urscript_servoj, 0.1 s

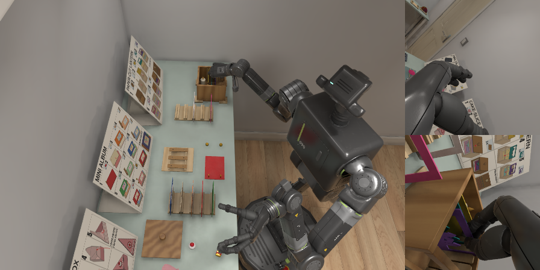R joints -21 21 73 112 26 -67 -44, 115 -730 124, -20 -59 -78, 92 -40 7, 0, tips 14 41 124, 23 52 126, 6 53 125, -10 43 55, -22 42 51. L joints 46 16 -19 129 -14 -85 114, 535 189 496, 90 -43 0, -43 -90 -5, 96, tips 15 12 123, 21 -106 124, 4 -106 125, -13 -107 122, -28 -104 102. Torso joints 338. Base. Camera 746 507 1393, -25 -56 -79, -92 40 1
servoj([-0.3733, 0.3627, 1.2778, 1.9509, 0.4563, -1.1627, -0.7648]) # right
rq_move(255) # right
set_thumb([0.014, 0.041, 0.124]) # right
set_index([0.023, 0.052, 0.126]) # right
set_middle([0.006, 0.053, 0.125]) # right
set_ring([-0.010, 0.043, 0.055]) # right
set_little([-0.022, 0.042, 0.051]) # right
servoj([0.7988, 0.2751, -0.3339, 2.2442, -0.2490, -1.4842, 1.9890]) # left
rq_move(0) # left
set_thumb([0.015, 0.012, 0.123]) # left
set_index([0.021, -0.106, 0.124]) # left
set_middle([0.004, -0.106, 0.125]) # left
set_ring([-0.013, -0.107, 0.122]) # left
set_little([-0.028, -0.104, 0.102]) # left
set_torso([0.338])
set_base([0.000, 0.000, 0.0000])

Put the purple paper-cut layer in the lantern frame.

servoj([-0.3714, 0.3506, 1.2683, 1.9359, 0.4509, -1.1354, -0.7717]) # right
set_thumb([0.016, 0.061, 0.115]) # right
set_index([0.022, 0.042, 0.121]) # right
set_middle([0.005, 0.044, 0.121]) # right
set_ring([-0.010, 0.043, 0.056]) # right
set_little([-0.021, 0.042, 0.051]) # right
